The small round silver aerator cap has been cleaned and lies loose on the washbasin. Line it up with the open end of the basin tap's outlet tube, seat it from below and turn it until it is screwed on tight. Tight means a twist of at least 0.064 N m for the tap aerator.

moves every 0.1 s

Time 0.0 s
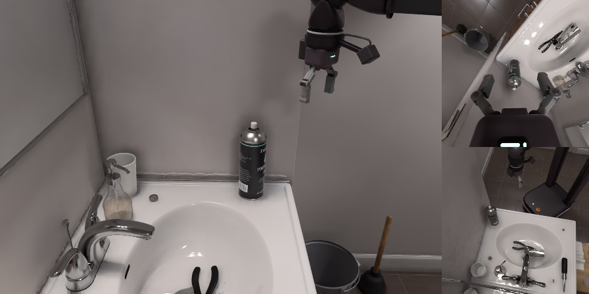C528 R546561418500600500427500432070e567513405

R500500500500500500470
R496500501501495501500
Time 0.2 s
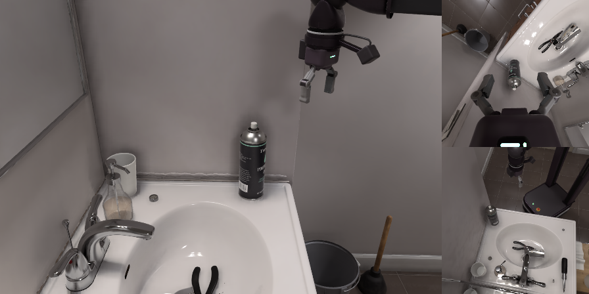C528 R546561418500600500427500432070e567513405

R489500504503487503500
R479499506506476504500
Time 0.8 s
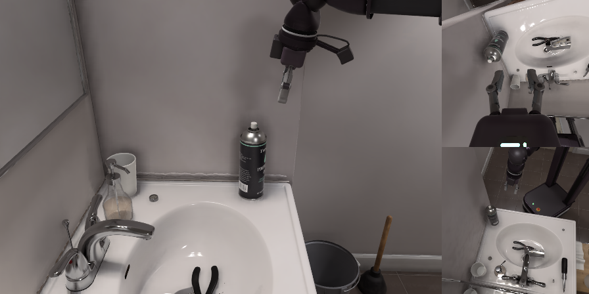C528 R529560423485598516487514402040e558512403

R466495510516461502500
R467494509517462500500
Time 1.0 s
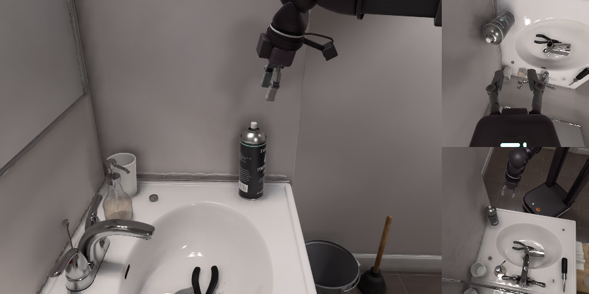C528 R523559425480596521508523403040e554512403

R467493508518463499500
R467491508519463498500
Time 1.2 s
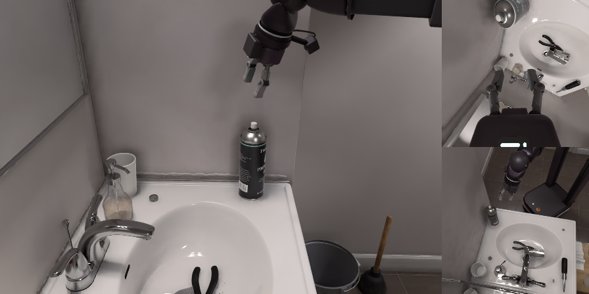C528 R514557427473592529541538417040e550512402

R467491508520463497500
R467490507521464496500
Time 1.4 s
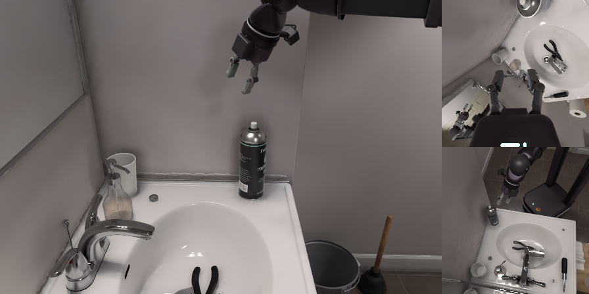C528 R509556428468589533557546432040e546512401

R467489507523465495500
R467488507524466494500
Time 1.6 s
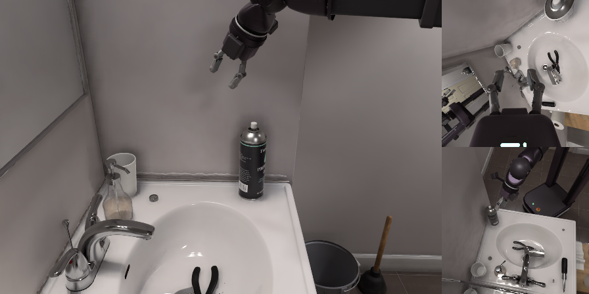C528 R500553430461583540577553465040e542512400

R467488506524467493500
R467488506525468492500
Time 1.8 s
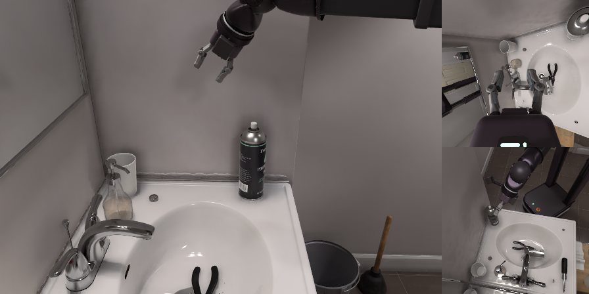C528 R492550431455578544585552495040e538512400

R468487506526469491500
R468486505527470491500
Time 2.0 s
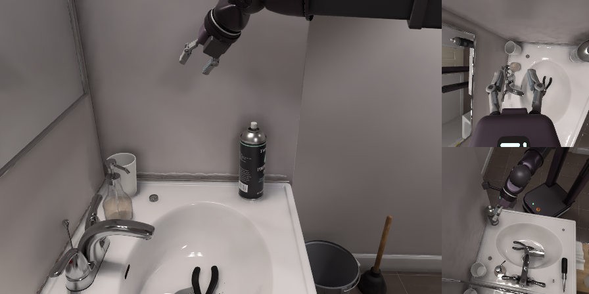C528 R485548433450572548586544524040e533512399

R468486504528470490500
R469486503528472489500
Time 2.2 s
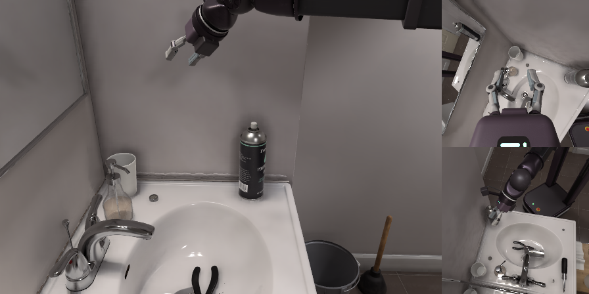C528 R479545433444566550581529551040e529512399

R470486503528474489500
R476488503523480491500
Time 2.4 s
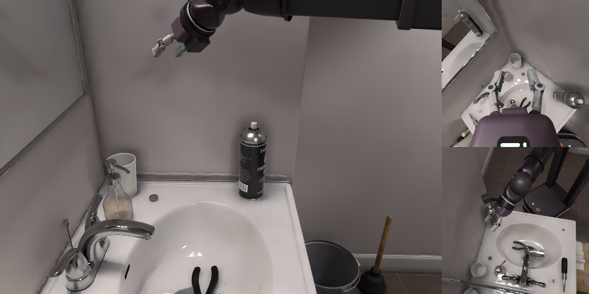C528 R474543434441562552574515566040e525512399

R484492502516487494500
R492495501509492497500
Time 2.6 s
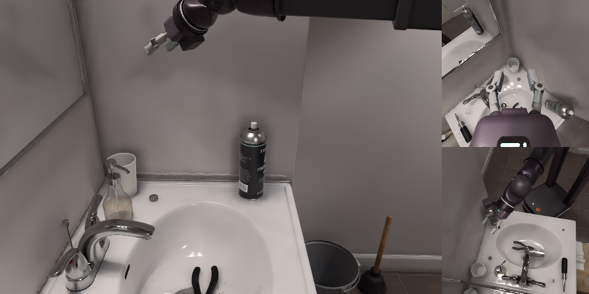C528 R470541434439558554567503574040e522512399

hold
hold
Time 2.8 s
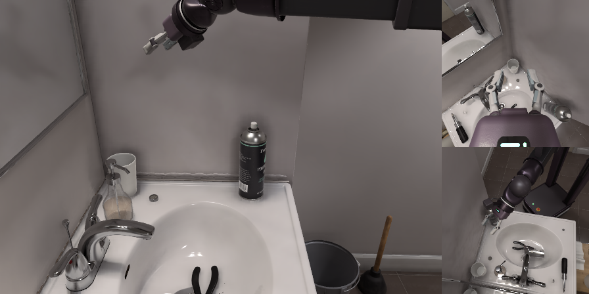C528 R469540434437557553565500576040e522512399

R500500500
hold
R500501500
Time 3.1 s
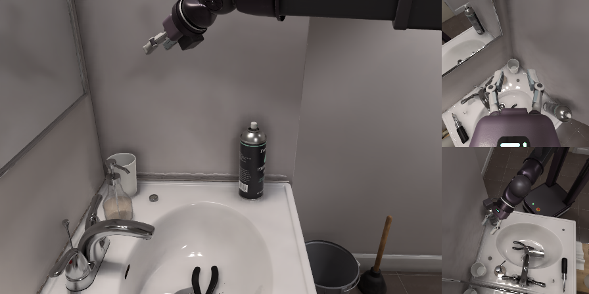C528 R469540434437557553565500576040e522512399

R500504500
R500507500e500507500
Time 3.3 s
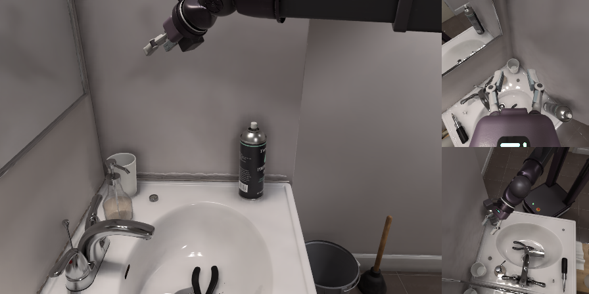C528 R469541434437557553565500576040e522513399

R500511500e500511500
R500515500e500514500
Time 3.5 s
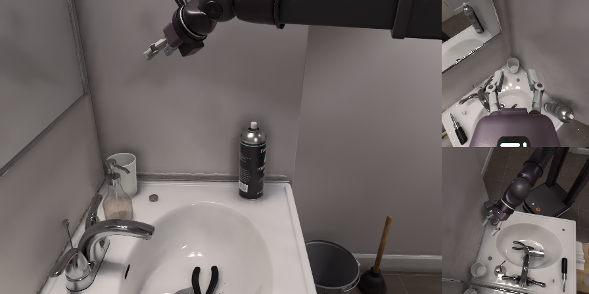C528 R469544434437557553565500576040e522515399

R500518500e500518500
R500521500e499520500
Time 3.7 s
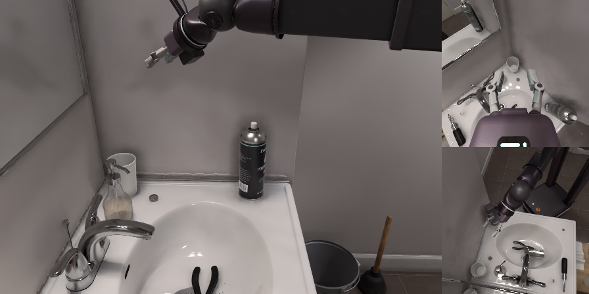C528 R469548434437557553565500576040e522519399

R500524500e499522501
R500527500e498522501
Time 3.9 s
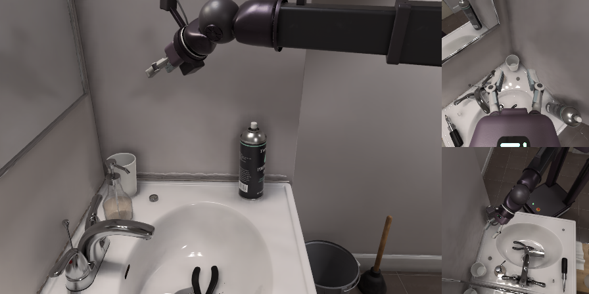C528 R469553434438557553565500576040e522524399

R500529501e498522502
R500528501e498522501
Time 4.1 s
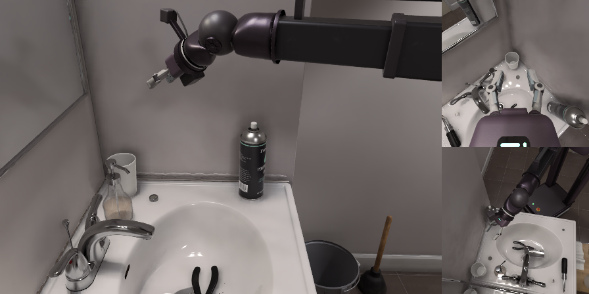C528 R469559434438559553565500576040e522529399

R500527500e499522500
R500525500e500522500
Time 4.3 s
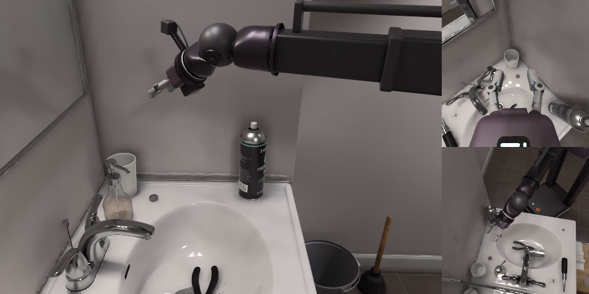C528 R469564434438559552565500576040e522534399

R500524500e500522500
R500526500e499522500
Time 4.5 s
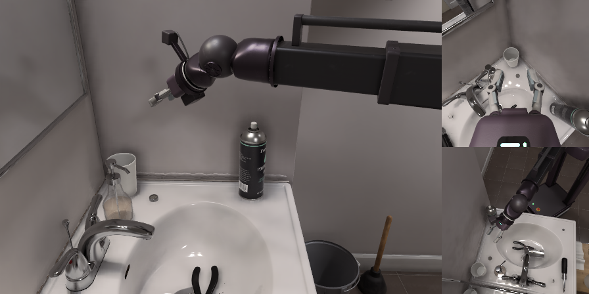C528 R469569434438558553565500576040e522539399

R500527500e499522500
R500526500e499522500
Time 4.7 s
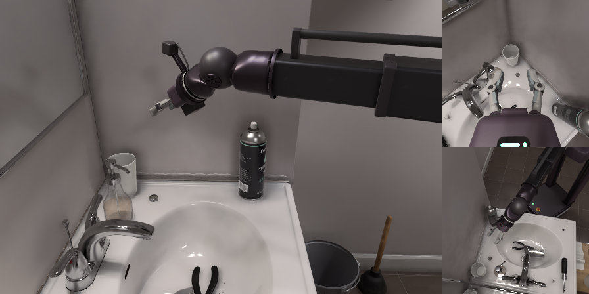C528 R469573434438559552565500576040e522544399

R500526500e500522500
R500525500e500522500
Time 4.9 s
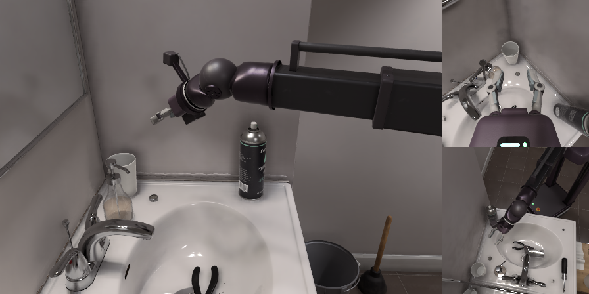C528 R469579434438559553565500576040e522549399

R500525500e500522500
R500526500e500522500
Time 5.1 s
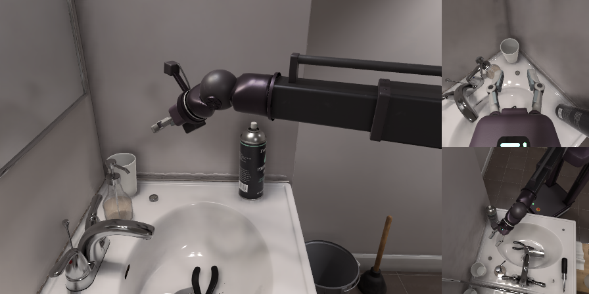C528 R469584434438558553565500576040e522554399

R500526500e499522500
R500526500e499522500
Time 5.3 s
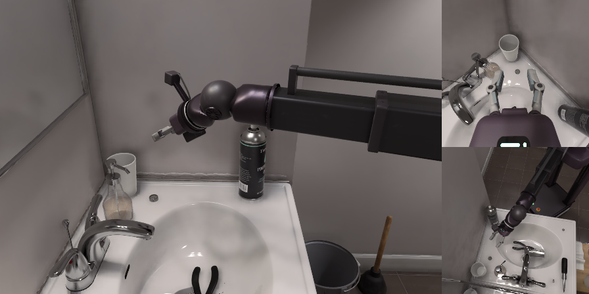C528 R469589434438558553565500576040e522559399

R500526500e499522500
R500526500e499522500
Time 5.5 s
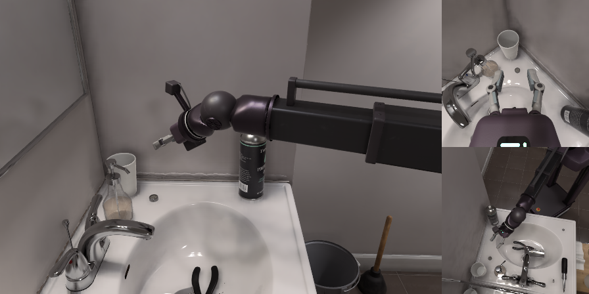C528 R469594434438558553565500576040e522564399

R500526500e499522500
R500526500e500522500
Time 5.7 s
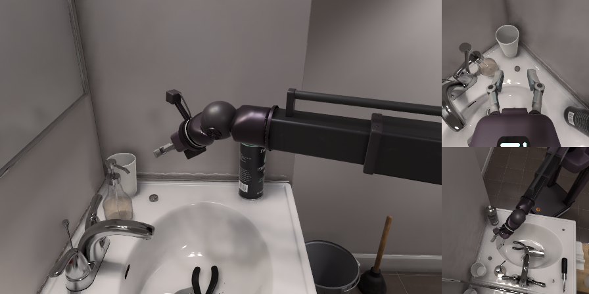C528 R469599434438559553565500576040e522569399

R500525500e500522500
R500526500e500522500
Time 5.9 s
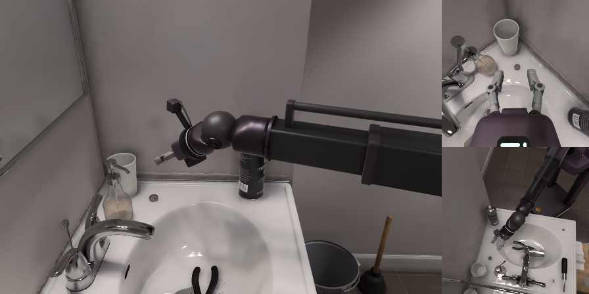C528 R469604434438558553565500576040e522574399

R500526500e499522500
R500525500e500522500
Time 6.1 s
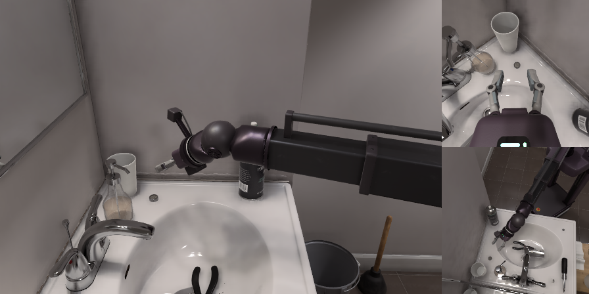C528 R469609434438558553565500576040e522579399

R500526500e500522500
R500526500e499522500
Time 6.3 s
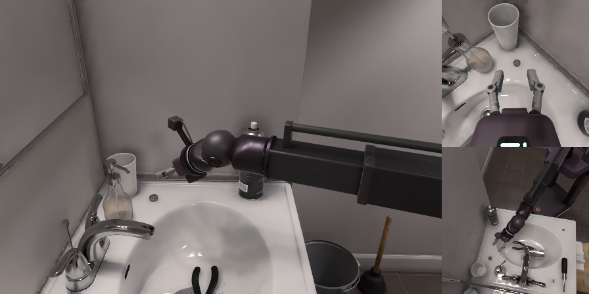C528 R469614434438559553565500576040e522584399

R500525500e500522500
R500525500e500522500
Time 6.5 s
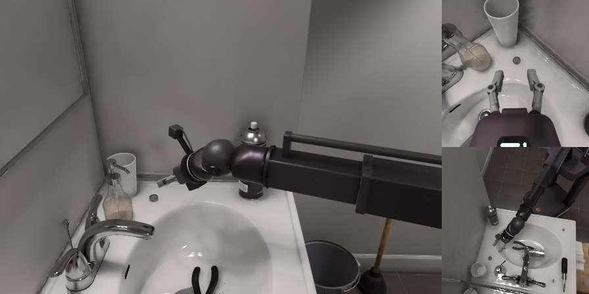C528 R469618434438558553565500576040e522589399

R500525500e500522500
R500523500e500522500
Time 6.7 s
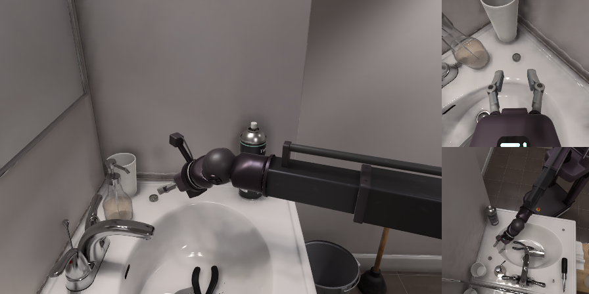C528 R469623434438558553565500576040e522594399

R500520500e501522499
R500516500e501518499
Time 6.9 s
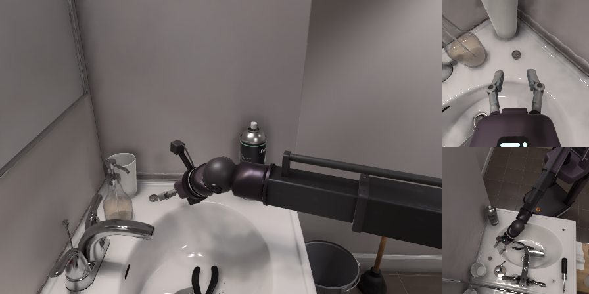C528 R469628434437557553565500576040e522599399

R500511500e500511500
R500506500e500506500
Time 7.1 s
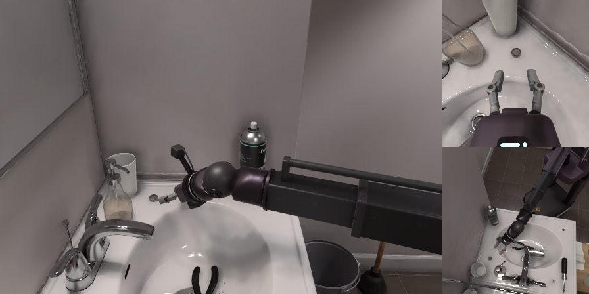C528 R469630434437557553565500576040e522602399

R500503500
hold
hold
